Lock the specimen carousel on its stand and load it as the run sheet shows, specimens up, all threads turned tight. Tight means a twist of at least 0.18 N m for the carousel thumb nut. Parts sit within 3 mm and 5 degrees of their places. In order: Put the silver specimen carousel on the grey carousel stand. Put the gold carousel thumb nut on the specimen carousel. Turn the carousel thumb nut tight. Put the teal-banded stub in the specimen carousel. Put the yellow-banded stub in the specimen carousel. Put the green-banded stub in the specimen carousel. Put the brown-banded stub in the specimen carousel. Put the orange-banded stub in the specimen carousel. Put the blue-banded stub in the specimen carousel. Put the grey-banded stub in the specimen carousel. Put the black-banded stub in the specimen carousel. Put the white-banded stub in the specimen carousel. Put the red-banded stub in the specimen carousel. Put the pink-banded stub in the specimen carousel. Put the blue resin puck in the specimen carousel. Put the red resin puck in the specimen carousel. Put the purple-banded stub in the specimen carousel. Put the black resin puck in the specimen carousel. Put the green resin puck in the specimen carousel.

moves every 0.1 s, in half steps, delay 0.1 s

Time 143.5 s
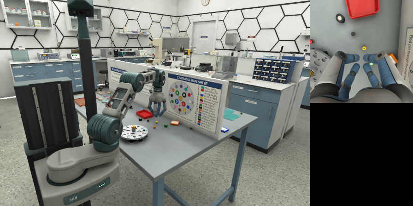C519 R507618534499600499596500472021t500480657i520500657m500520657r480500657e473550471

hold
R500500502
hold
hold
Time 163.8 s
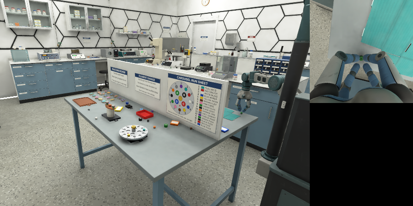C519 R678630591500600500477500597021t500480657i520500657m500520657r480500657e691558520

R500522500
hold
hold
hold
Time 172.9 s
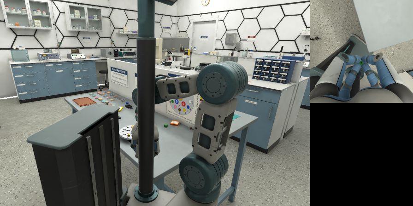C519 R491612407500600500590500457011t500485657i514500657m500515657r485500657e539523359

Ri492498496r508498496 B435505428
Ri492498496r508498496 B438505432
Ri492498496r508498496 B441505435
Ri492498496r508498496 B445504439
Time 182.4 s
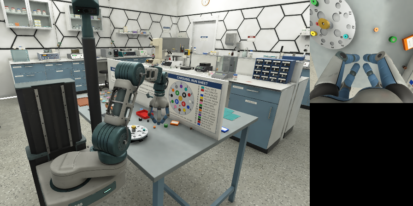C519 R511613495499600500600501506021t500480657i520500658m500520658r480500658e478533433

R632502488502426498500
R630500489500428498500
R624500490500430498500
R604506491500440498500
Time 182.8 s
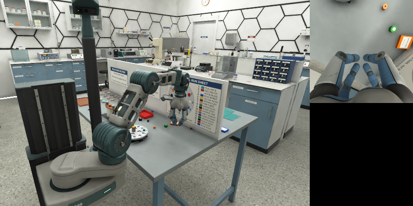C519 R540613492499600500583501556021t500480657i520500658m500520658r480500658e492543438

R574514494500456498500
R542520499500474498500
R517522503502488498500
R502520502
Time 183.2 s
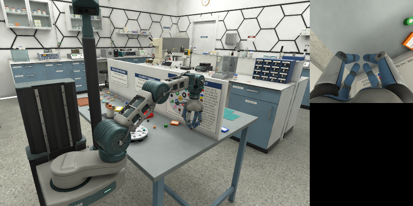C519 R556615490499600500561501579021t500480657i520500658m500520658r480500658e503554443

hold
R498502502500500500500
hold
hold
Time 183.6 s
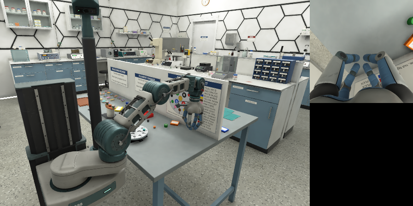C519 R557618490500600500558500581021t500480657i520500658m500520658r480500658e503554443

B496500500
B486500500
B474500500
B470500501
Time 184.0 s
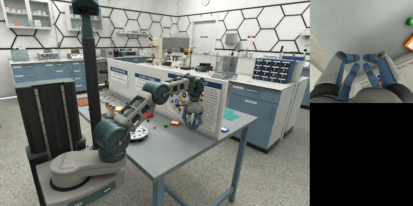C519 R556618492500600500559500581021t500480657i520500658m500520658r480500658e501554445

B478500501
hold
hold
hold
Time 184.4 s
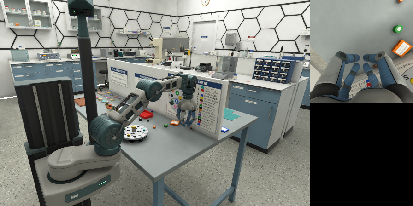C519 R549618500500600500558500581021t500480657i520500658m500520658r480500658e495554452

hold
hold
hold
R486500502
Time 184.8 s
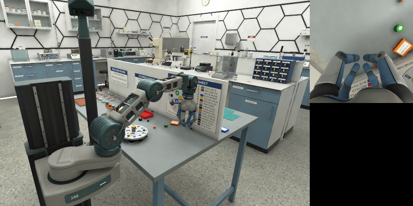C519 R550618500500600500558500581021t500480657i520500658m500520658r480500658e496554452

R473500507
R467498510
R469498509
R481500505
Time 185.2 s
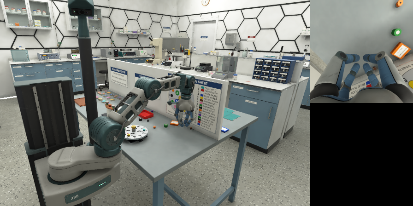C519 R546618501500600500558500581021t500480657i520500658m500520658r480500658e493552451

hold
hold
hold
R500498500498506502500t500488500i511500500m500512500r488500500
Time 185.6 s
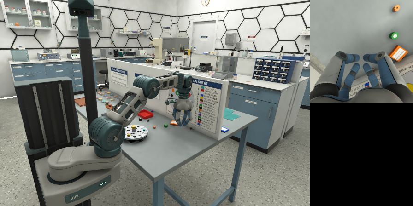C519 R543618501500600500558500581021t500480657i520500658m500520658r480500658e492550451

R500498500497514505500t500479500i523500500m500524500r476500500
R500500502493526507500t500474501i533500500m500533500r467500500
R500500502489534510500t500464500i537500500m500537500r463500500
R500500502489530508500t500461499i539500499m500538499r461500499
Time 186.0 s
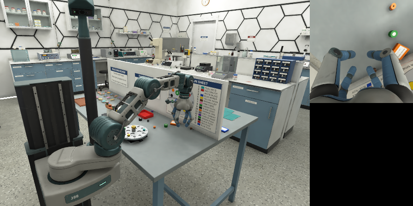C519 R543618501498600498564503577052t500465658i535500658m500535658r465500658e493552453

R500500500493520505500t500461499i539500499m500539499r461500499
R500498498t500475500i529500499m500529499r471500499
Ri517500499m500518499r483500499
Rt500494499i507500499r493500499
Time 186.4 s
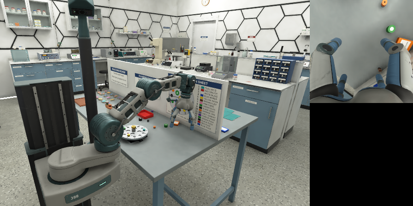C519 R543618501492599493577511563155t500413658i586500658m500586658r414500658e494554459

hold
hold
hold
R502506500
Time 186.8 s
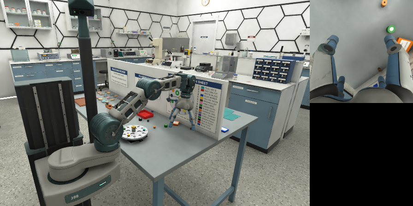C519 R543618502492599493577511563161t500407657i593500658m500594658r407500658e494554459

R504516501502500498500e505508491
R505530503503500495500e504508485
R507538503505502493500e501506484
R505538505505502495500
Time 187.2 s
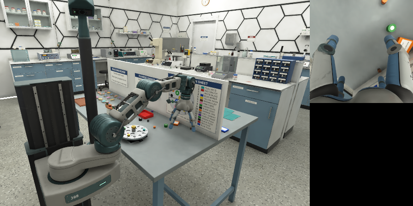C519 R544621502493600494577509563161t500407657i593500658m500594658r407500658e495556457

R505532505504500497500
R507524503
R505516503
hold
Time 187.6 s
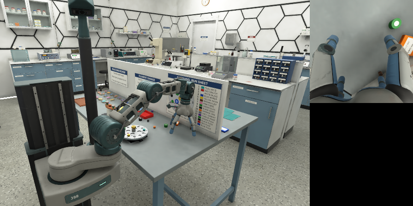C519 R545628503496600497578506563161t500407657i593500658m500594658r407500658e495557456

hold
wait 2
R500500500
R500502500
R500506500
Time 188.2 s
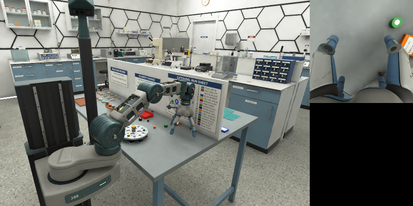C519 R546629503496600497578505563161t500407657i593500658m500594658r407500658e496558456

R498508498
R498508498
R500506500
R500508500m500499500
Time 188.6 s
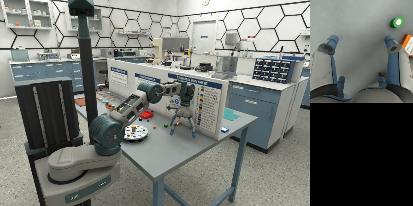C519 R545630503496600497578505563161t500407657i593500658m500594658r407500658e496558456

R500500500
Rm500497500
Rm500497501
hold
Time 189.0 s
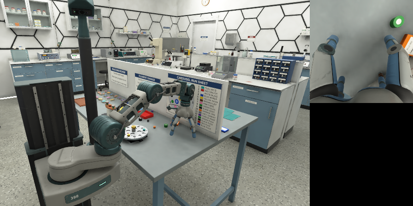C519 R546631503496600497578505563161t500407657i593500658m500594657r407500658e496558456

Rm500498501
hold
hold
R496500501
R492500501
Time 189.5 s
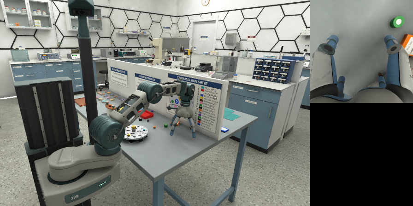C519 R546631503496600497578505563161t500407657i593500658m500594657r407500658e496558456

R486500500
R482500501
R480502501
R478502504500498500500
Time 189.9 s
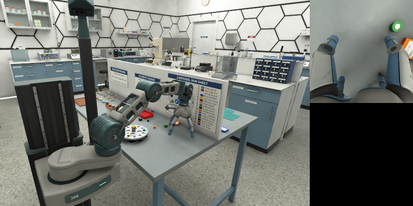C519 R543631504496600497578505563161t500407657i593500658m500593657r407500658e494556456

R476500504
R476500504
R478500502m500499501
R478502502
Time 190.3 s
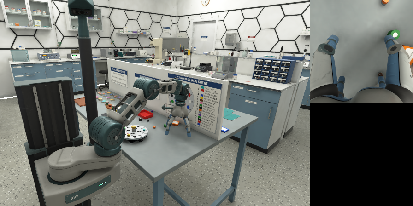C519 R538631505497600497577504563161t500407657i593500658m500593657r407500658e492553455

R478500504
R476500504m500498501
R476502504
R476500504
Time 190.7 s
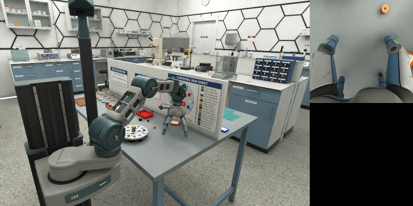C519 R533631505497600497577504563161t500407657i593500658m500594657r407500658e489551454

R478500504
R478502502
R478502502
R478500504
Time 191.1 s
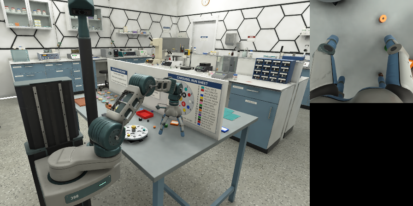C519 R529631506497600497577504563161t500407657i593500658m500594658r407500658e487548454

R478500504m500497501
R478502504
R478502504
R476502504
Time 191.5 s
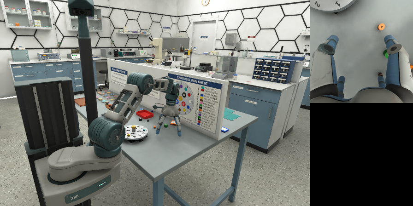C519 R524631507497600497577504563161t500407657i593500658m500593658r407500658e485547453

R478500504
R480500501
R484502503
R490502502
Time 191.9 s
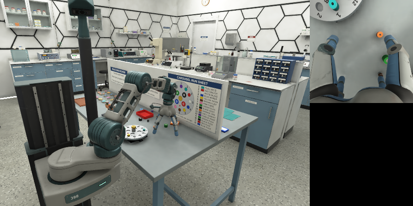C519 R520631508497600497577504563161t500407657i593500658m500593658r407500658e482545453

hold
hold
Rm500499500
hold
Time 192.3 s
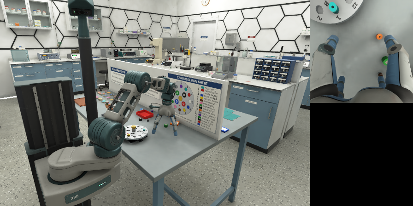C519 R519631508497600497577504564161t500407657i593500658m500593658r407500658e482545453

R500500500
R500494500
R500490500498500502500m500499501
R500486500
R500486500498500500500m500501500
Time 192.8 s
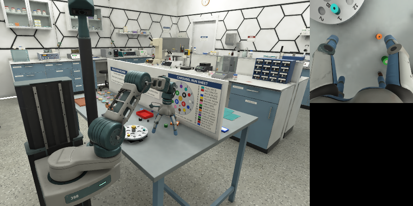C519 R519630508496600497577505564161t500407657i593500658m500593658r407500658e482545453

R500490500
hold
hold
R500498500t500506500i494500500m500494500r506500500
R500496500t500513500i488500500m500488500r512500500
